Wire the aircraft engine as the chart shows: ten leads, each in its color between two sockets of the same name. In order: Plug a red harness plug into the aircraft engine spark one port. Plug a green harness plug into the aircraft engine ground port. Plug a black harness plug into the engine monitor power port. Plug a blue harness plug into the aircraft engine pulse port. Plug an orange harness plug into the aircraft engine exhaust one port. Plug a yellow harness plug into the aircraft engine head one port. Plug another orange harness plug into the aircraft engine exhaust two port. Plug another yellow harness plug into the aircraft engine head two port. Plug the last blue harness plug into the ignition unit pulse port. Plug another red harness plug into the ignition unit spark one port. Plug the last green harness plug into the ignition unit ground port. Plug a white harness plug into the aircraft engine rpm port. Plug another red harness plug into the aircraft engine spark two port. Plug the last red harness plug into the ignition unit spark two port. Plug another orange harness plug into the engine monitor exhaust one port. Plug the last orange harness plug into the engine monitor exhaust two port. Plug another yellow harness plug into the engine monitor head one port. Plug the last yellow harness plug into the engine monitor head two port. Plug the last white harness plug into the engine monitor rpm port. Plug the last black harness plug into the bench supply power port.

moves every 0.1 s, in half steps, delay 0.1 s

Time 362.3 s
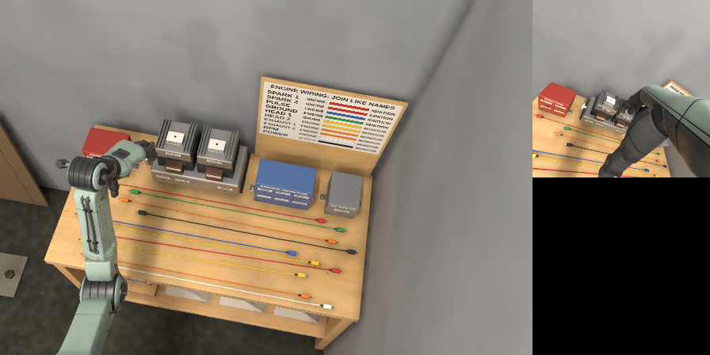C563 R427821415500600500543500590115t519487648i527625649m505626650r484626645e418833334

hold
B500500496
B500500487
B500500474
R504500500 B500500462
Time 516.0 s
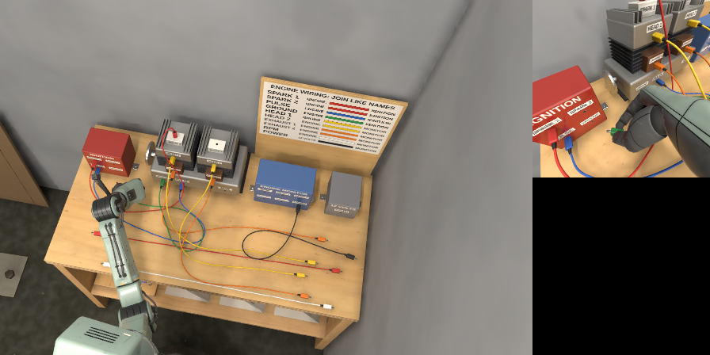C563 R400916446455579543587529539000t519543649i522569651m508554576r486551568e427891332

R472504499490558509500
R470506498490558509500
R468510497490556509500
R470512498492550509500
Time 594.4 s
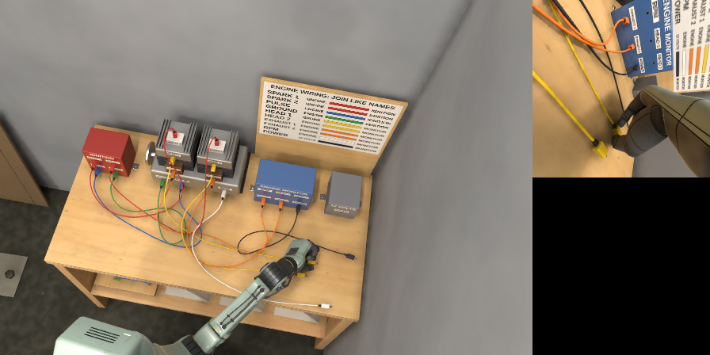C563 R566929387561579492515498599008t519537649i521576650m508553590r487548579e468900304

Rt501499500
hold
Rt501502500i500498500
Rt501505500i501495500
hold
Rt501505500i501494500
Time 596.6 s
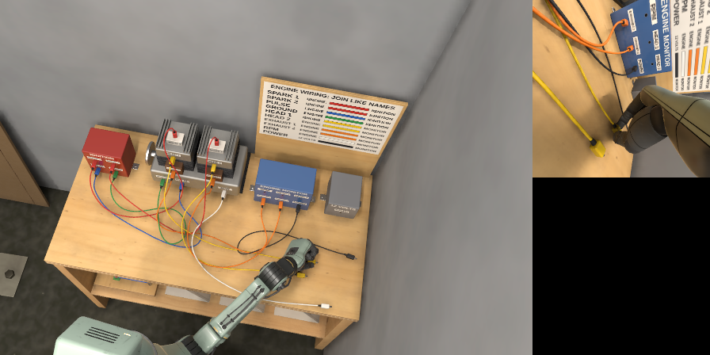C563 R566925387562578494512498599000t518544648i521570650m508554577r487550568e469900304

R492428503499458502500t506526489i506470487
R487434510500448500500t506530487i506467485
R481446518500442500500t506533485i507464482
R474460524497440501500
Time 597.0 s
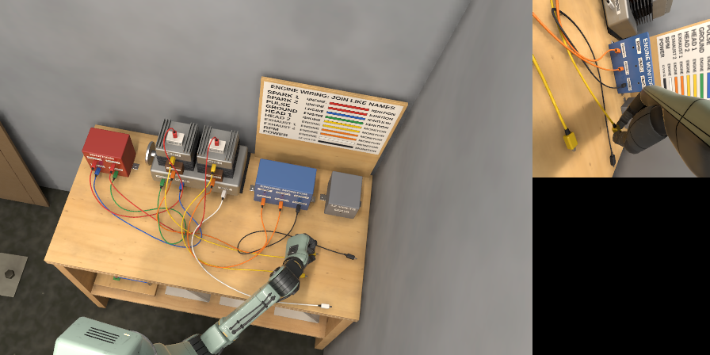C563 R562911390560578517475498597000t519544648i521570651m508554576r487552567e476898306

R470474529497442501500
R467480531499442502500t507533485
R466482533499440502500
R464484537499440502500
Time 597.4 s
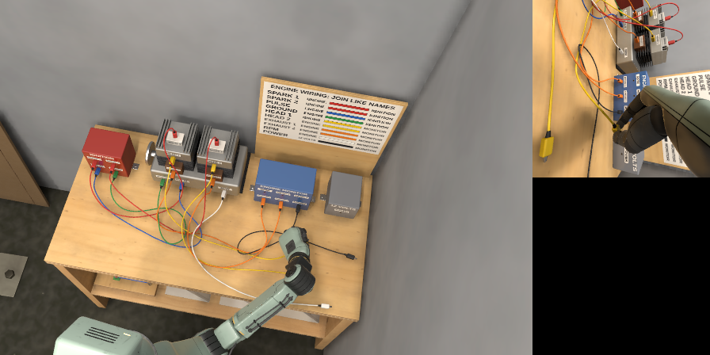C563 R555906398547578541435500576000t519544648i522570651m508554576r487552567e485893311

R462488542499440502500
R458490547497440501500
R454494552497442501500
R453502563499444502500
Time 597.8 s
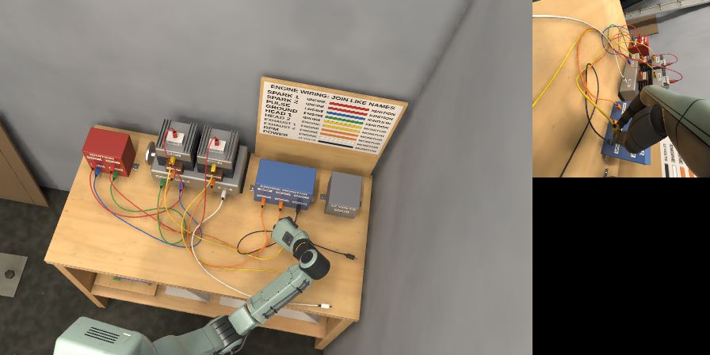C563 R544904409525579557408501540000t519544648i522570651m508554576r487552567e495885320

R458510571499450502500
R475516568497470501500
R494518559498488499500
R504510541
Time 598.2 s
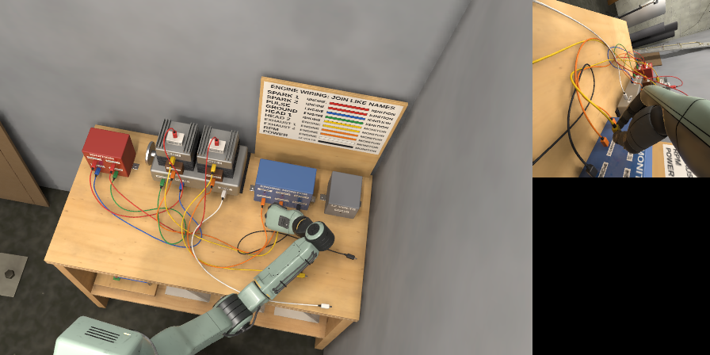C563 R538907424510579560401501515000t519544648i522570651m508554576r487552567e500875332

R506502527
R504498521
R503500519t506527489i505470487m500501499
R502500510t506520493i504477491m500501498r500500499
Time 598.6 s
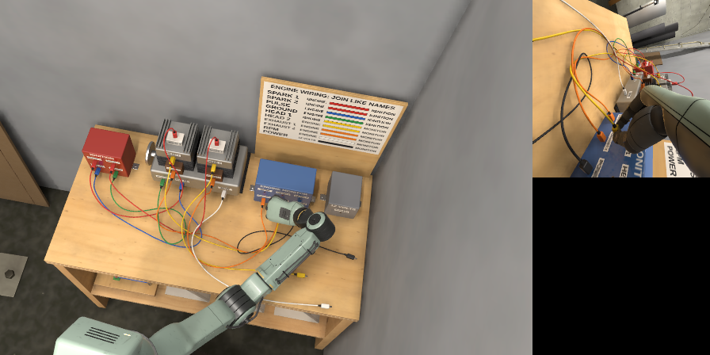C563 R539908429510579560401501515000t519544648i522570651m508554576r487552567e502871336

Rt505514495i502483493
Ri501482493
R500500500m500500501
hold
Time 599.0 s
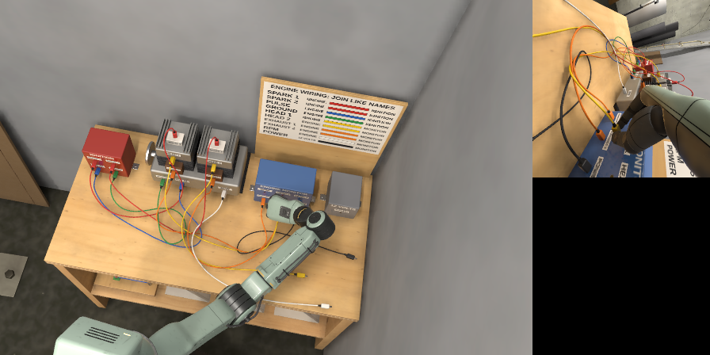C563 R539907429510579560401501516000t521543648i521570650m508555574r487552566e502871336

Ri503483494r500500501
hold
R502500501502498501500
R503498503504494500500
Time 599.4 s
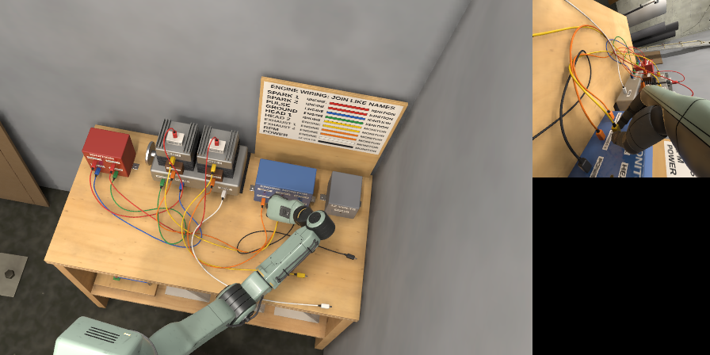C563 R539907430510579561401500515000t521543648i522570650m508555575r487552567e502871336

R505498509504494500500
R504498515504496500500
R505498519503496499500
R503498519t501516495
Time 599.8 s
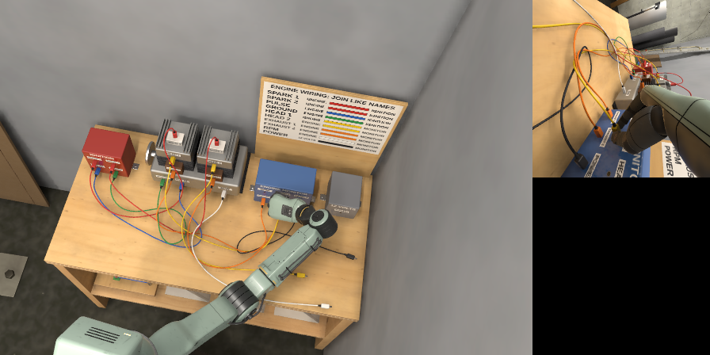C563 R540907433507577563401500511000t522543648i522570650m508555575r487552567e504867339

R502500512
R502500505t502517494i503482493m500499501
Rt502521493i503478492
Rt502525491i504474490
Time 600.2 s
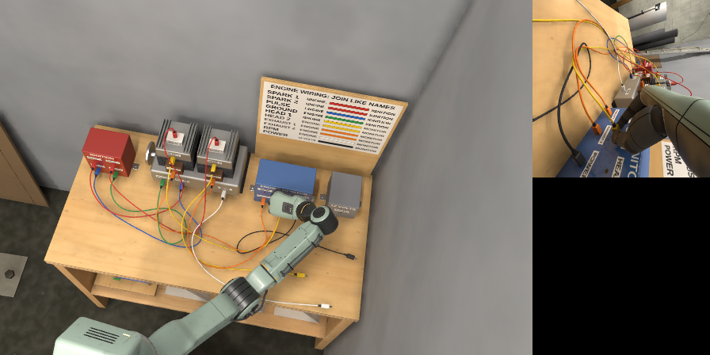C563 R540907434507577563401500511000t521543648i521570650m508554576r487552567e505866340

Rt503528489i505471488
Rt503531487i505467485
Rt504533486i503466483
R498500504t505534485i504465482
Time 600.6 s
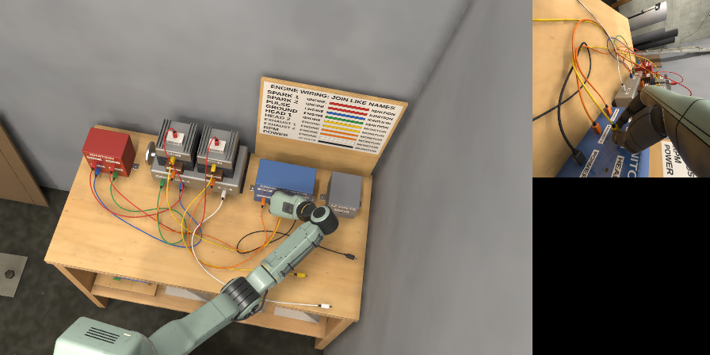C563 R540907434507577563401501511000t520544648i523570651m508554576r487552567e505866340

R499500508502502501500t506534484
R499500513503504499500
R500500515503504499500
R503500519
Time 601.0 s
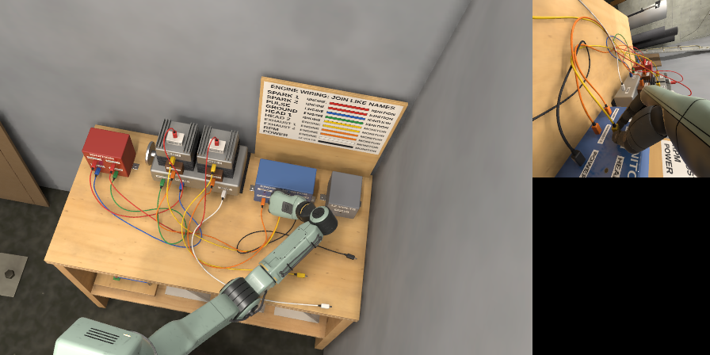C563 R540907435509577564401500513000t521544648i522570651m508554576r487552567e504866340

R504500521
R503502519
R504500517t502533485i506464482
R503500514
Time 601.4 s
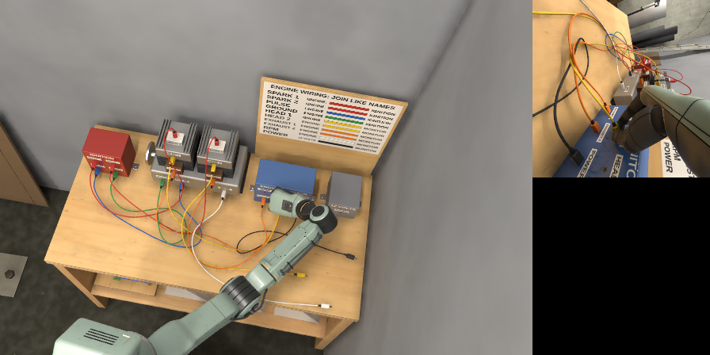C563 R540907436508577564401500513000t522545648i522570651m508554576r487552567e505865341

R501502507
R500502500
R500500500
hold
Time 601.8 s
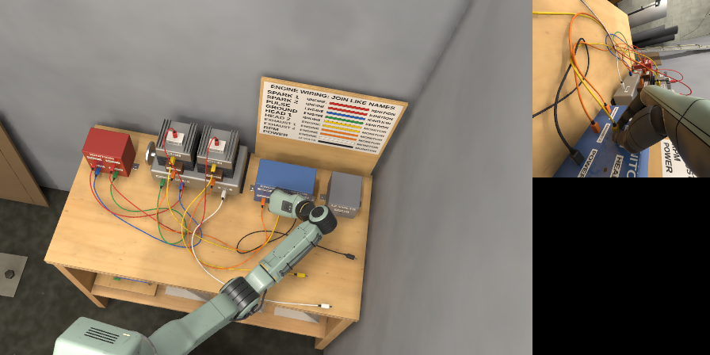C563 R540907436509576564401500513000t521544648i522570651m508554576r487552567e504866340

R499500502
hold
Rt503526490i505472488
Rt501509497i501490497
Rt501500500i501500500
Rt501500500i501501500
Rt500499500
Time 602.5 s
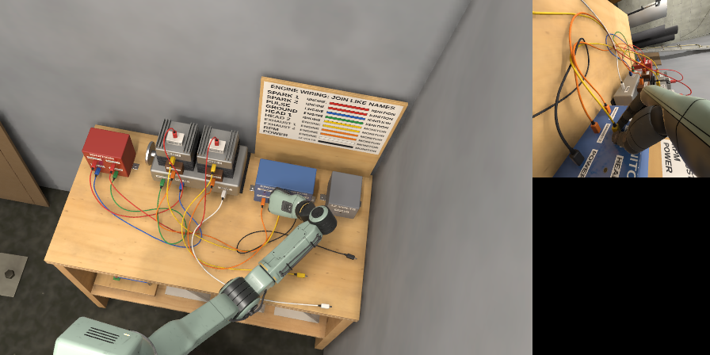C563 R540907436509576564401500513002t521542648i522573651m508554576r487552567e504866340

Ri500500499
Rt500498499i500502499
Rt500495499i499505499m500499503r500498503
Rt499494500m500500505r500497507
Rt499496501i499502500m500497506r500497508
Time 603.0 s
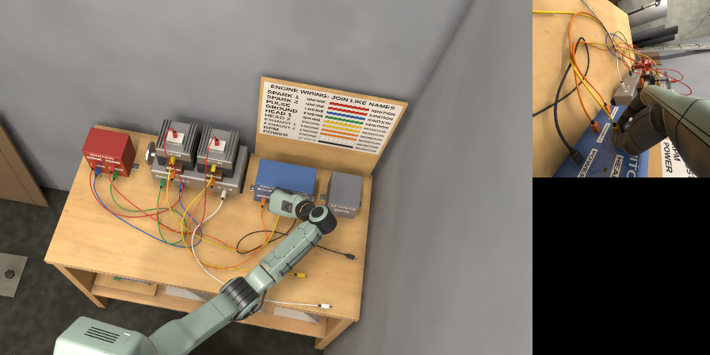C563 R540907436509576564401500513007t520539648i522576650m508553578r487551569e504866340

Rt499499501i499499500m500499508r500499507
Rm500501505r500500505
R501498498m500502504r500500503
R498488484m500500503r500500502
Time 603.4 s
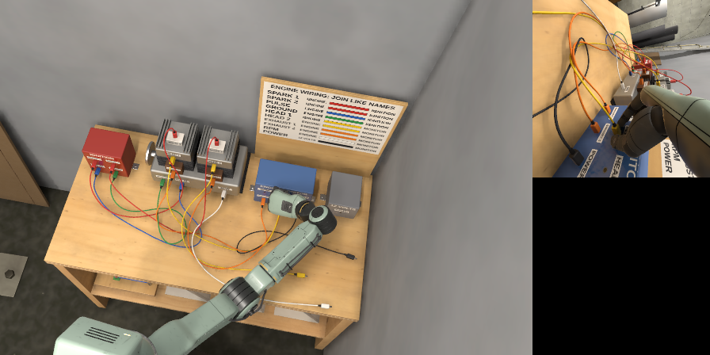C563 R540907436509576564401500513009t520537649i521576650m508553586r487549578e504866340

R496476468m499500503
R495466452500506500500
R497462442500512500500m500500501
R500470439499520502500
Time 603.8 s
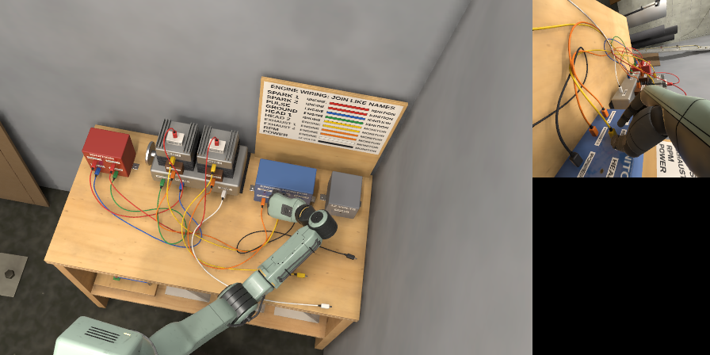C563 R540901427511576564401501517009t519537649i521576650m508553589r487549579e501874333

R505482443499532502500
R511492444501544503500
R516500444500552504500
R517506442500556504500
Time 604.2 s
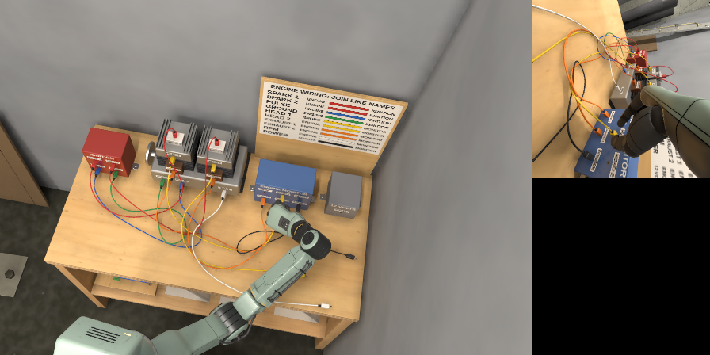C563 R542897414527576558410499543009t519537649i521576650m508552589r487549580e493886321

R517510442501558503500
R517514442500558500500
R518520443500556500500
R518524444499556502500
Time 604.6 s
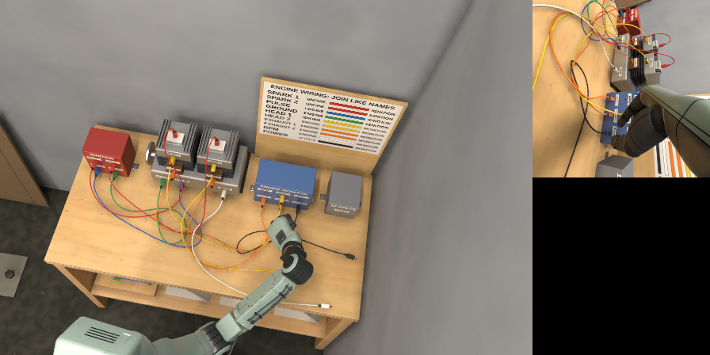C563 R547900400548577541437498578009t519537649i521576650m508552589r487549580e480896309

R519528445499558502500
R519534445500558500500
R520540443500558500500
R519544445499556502500
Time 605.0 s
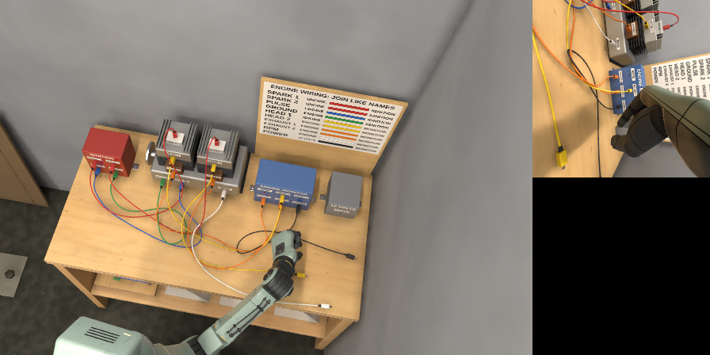C563 R552907387560578517477497597009t519537649i521576650m508552589r487549580e468901301

R517552455499548502500
R515558465498536499500
R509554480498522499500
R503542493
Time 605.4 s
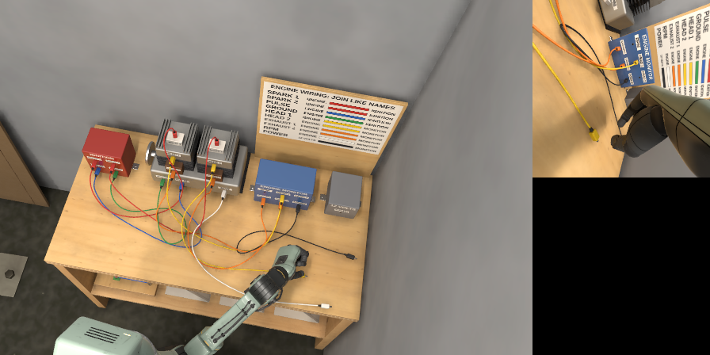C563 R556918376561579497510497599009t519537649i521576650m508552589r487549580e461903296

R498522499499502497500
hold
hold
hold
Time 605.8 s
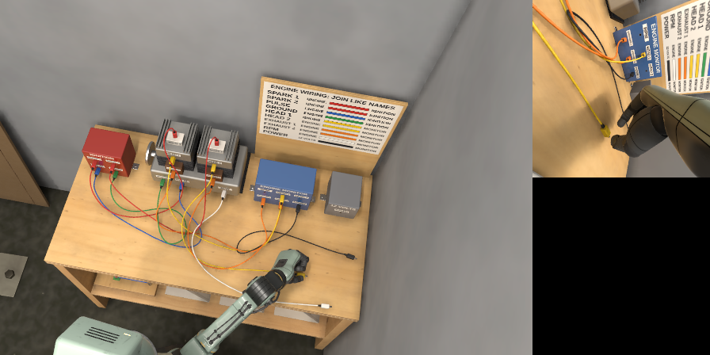C563 R556922376561579495512497599009t519537649i521576650m508552589r487549580e459903296

R502514501
R504526500
R504528500
R502526501
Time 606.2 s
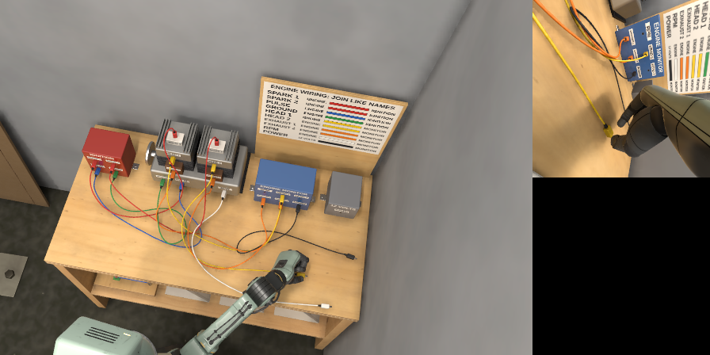C563 R556926376561579495512497599009t519537649i521576650m508552589r487549580e459904295

R500520500
R498516499
R500510500
R500506500499500502500
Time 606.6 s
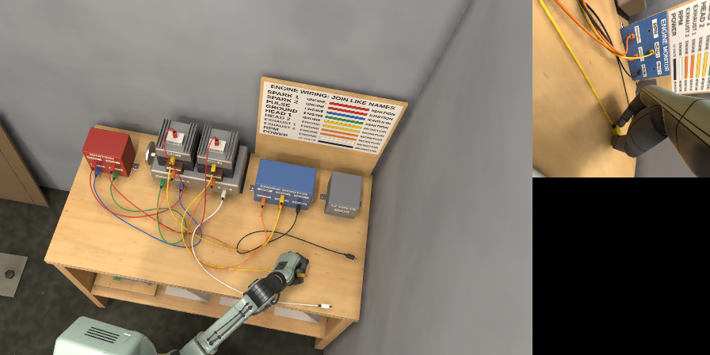C563 R556929376562579495512497599008t518537649i521576650m508552589r487549580e458904294

hold
Rt502500500
Rt502501500
Rt501505500i500496500
R501504498
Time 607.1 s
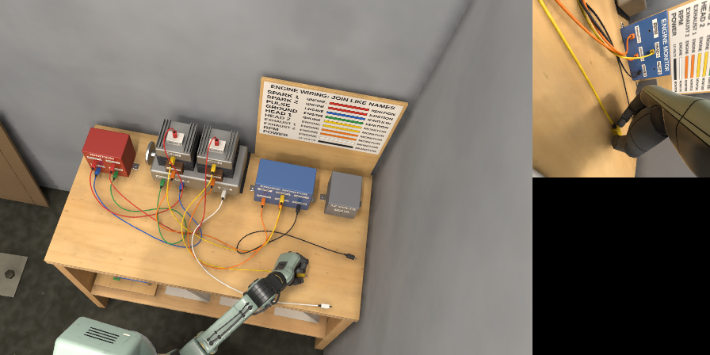C563 R556929376561579495512497599008t518537649i521576650m508552589r487549580e458904295

Rt501505500
Rt501505500i501495500
Ri501495500
Rt501502500i501494500
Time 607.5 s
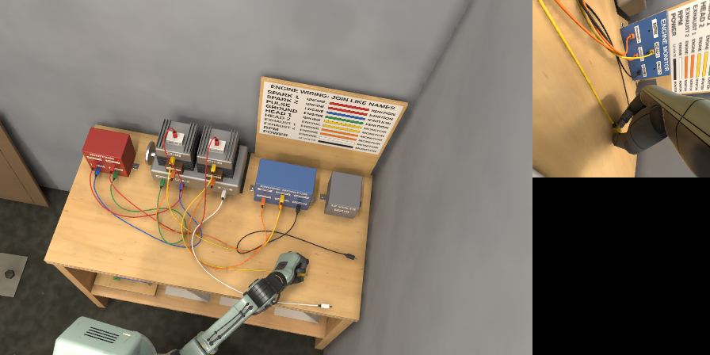C563 R557929376561579495512497599002t519542649i521573651m508552589r487549580e458904295

Rt501512496i502486495m500500499r500500499
Rt503525490i505474489m500500496r500500496
Rt505535483i507465482
Rt505533485m500500496r500500496
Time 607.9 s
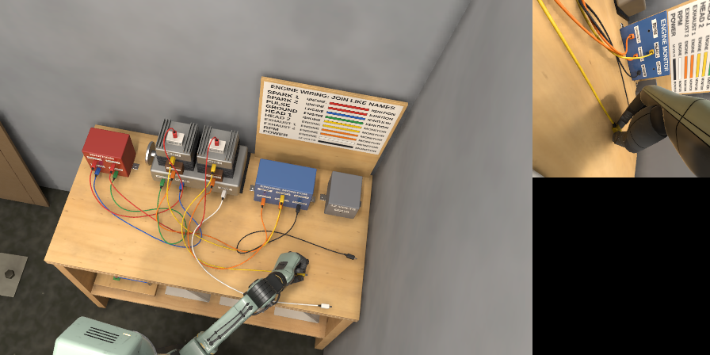C563 R557929376561579495512497599000t519545648i523571650m508552587r487549577e458904295

Rm500500496r500500497
R498506499i506465483m500500496r500500497
Rm500500496r500501497
hold
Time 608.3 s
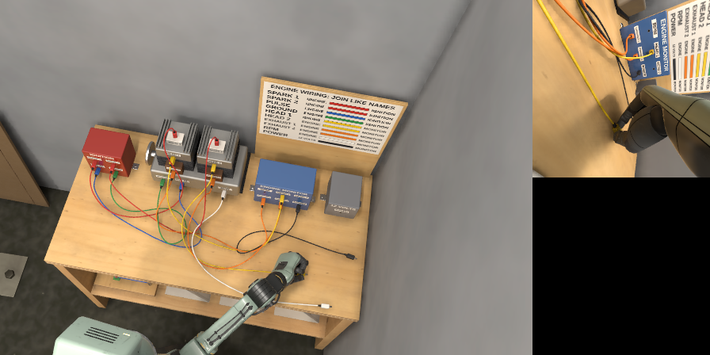C563 R557929376561579495512497599000t518545648i522571650m508553582r487549573e458904295

Rm500500496r500501497
R498502499
R499484497497496501500t507533485m500501497r500501497
R499460497498490499500
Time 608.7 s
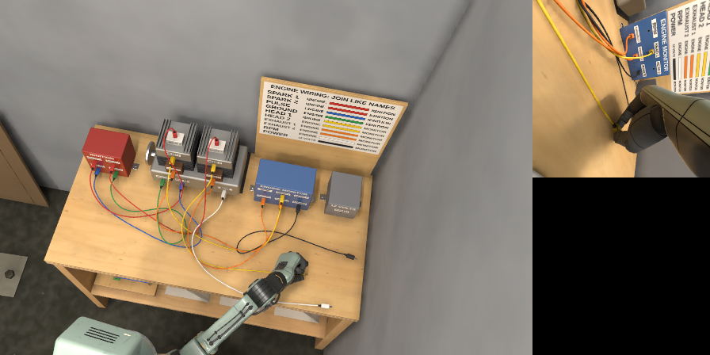C563 R556929376561579495511497599000t518545648i522571650m508553577r487550569e459904295

R499434502496476498500t507530487i505468485r500501498
R499418506494460498500t506526489i504471487m500501499
R500416515495448496500t506530487i505468485
R498424525493442497500t507533485i506465483
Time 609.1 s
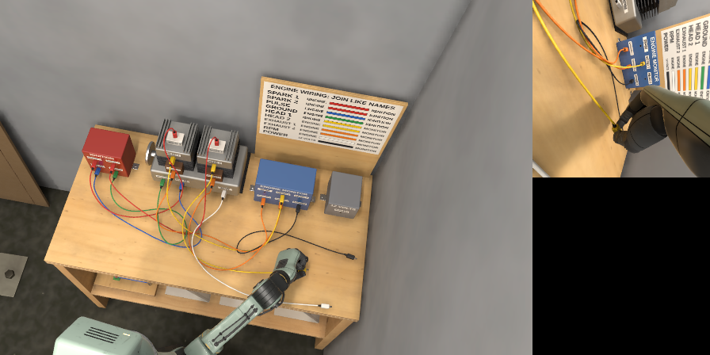C563 R556914377563577508488500599000t518545648i523571650m508554576r487551567e466902298

R498432534493442497500
R500440541493442497500
R499450543493440497500
R497460547493440497500
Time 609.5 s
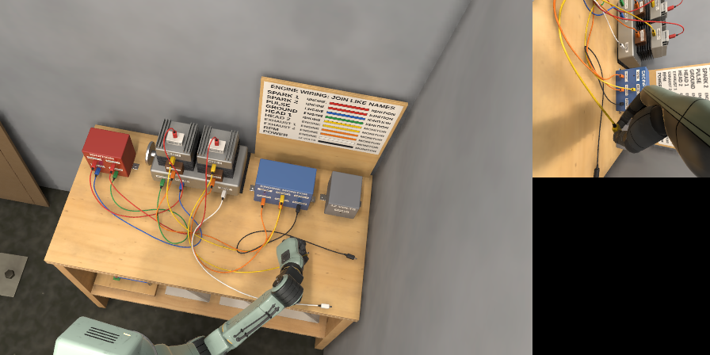C563 R555899386557576531446506584000t518545648i521571650m508554575r487551567e483895308

R499472552493442497500
R498484556493442497500
R497504562493442497500
R496522564493444495500
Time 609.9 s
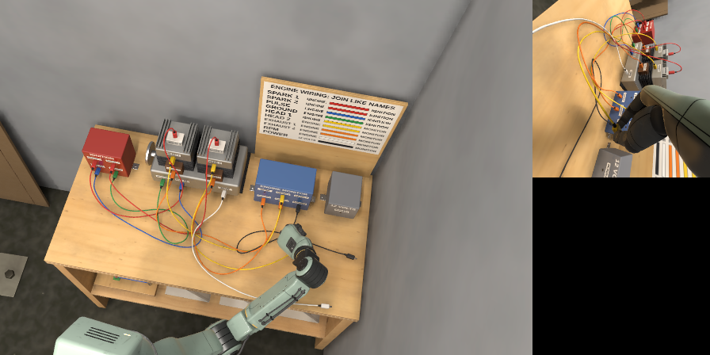C563 R554894399541576549415513551000t518545648i521571650m508554575r487551567e497884319

R498534565495454496500
R499542563496464498500
R502542562496472498500
R505534559498484499500
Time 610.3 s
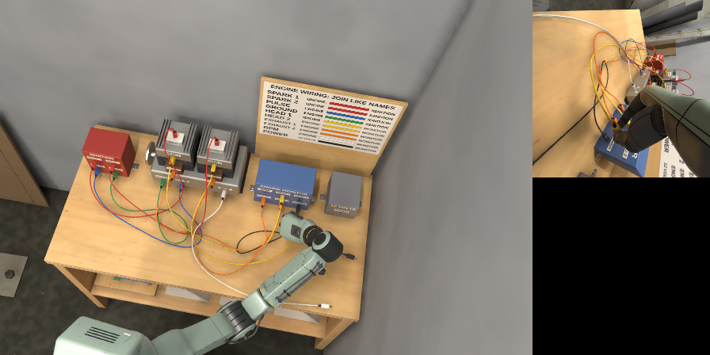C563 R553903414525578558403516520000t518545648i521571650m508554575r487551567e504874330

R506524553498494499500
R506512537
R504502526501502498500
R505500519t508533485
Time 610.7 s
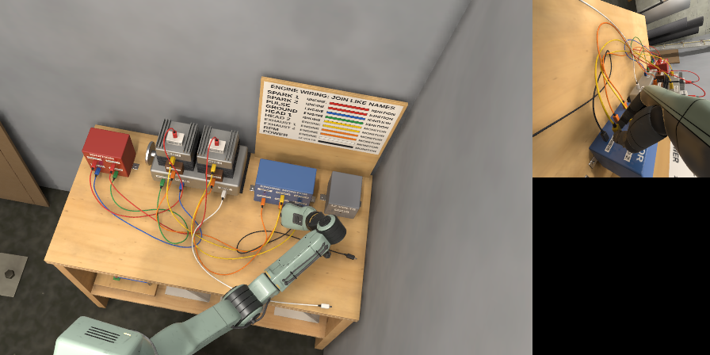C563 R554908424522578558402517514000t518545648i521571650m508554575r487551567e507867336

R504500517t507526489i505472488r500501500
Rt506519493i503479492m500500499r500501499
Rt505515495i502483494
hold
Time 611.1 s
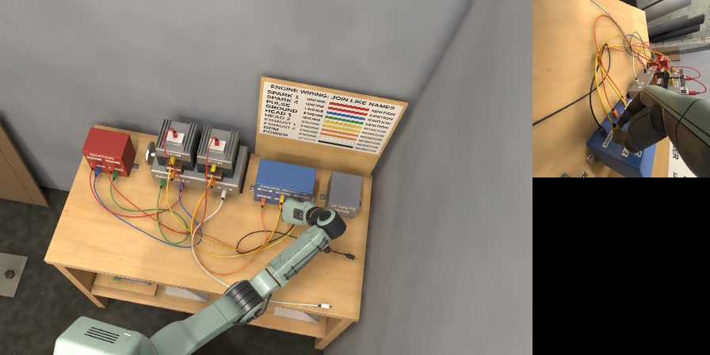C563 R554908427523578558403517515000t520544648i521571650m508554575r487552566e507866337

Rm500500501r500500501
hold
R501500503500498500500
R504498506502494501500
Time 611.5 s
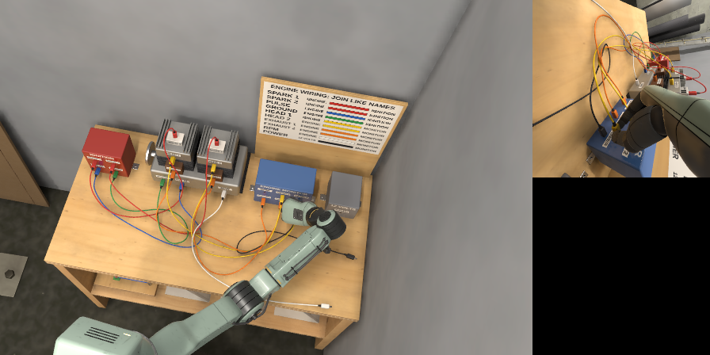C563 R554908427522578558403517515000t521544648i521571650m508554575r487552567e507865337

R507496509502490501500
R507496514500492500500t502516495
R505498519500496500500
R503498519
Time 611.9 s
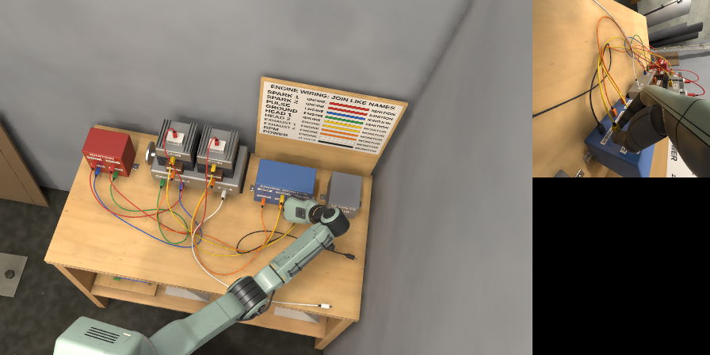C563 R555907430519578560402517509000t521544649i521571650m508554575r487552567e510859341

R503498514
R501498507501500498500t501517494
R500500504t501520493i504479492
Rt502524491i505475490
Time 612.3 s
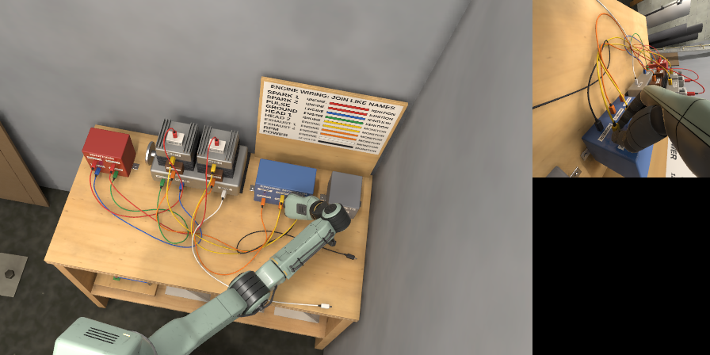C563 R556907432519577560402517509000t521544649i521571650m508554575r487552567e511857342

Rt502527489i505472488
Rt502531486i503468484
Rt503534484i503465482
Rt505534484i506465483
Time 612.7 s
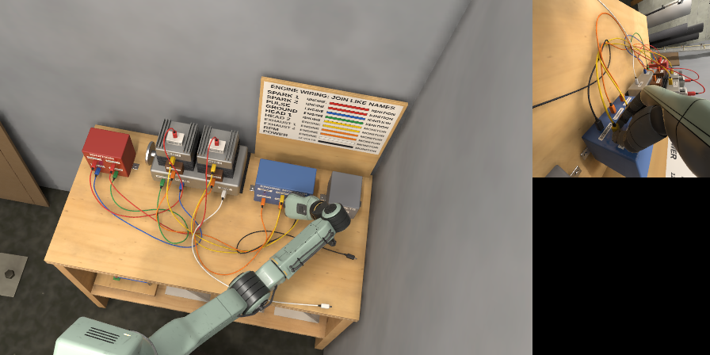C563 R556907432519577560402517509000t520545648i523571650m508554576r487552567e511857342

R499502506502504501500
R497502512503508499500
R497502516503508499500
R500500520503504499500
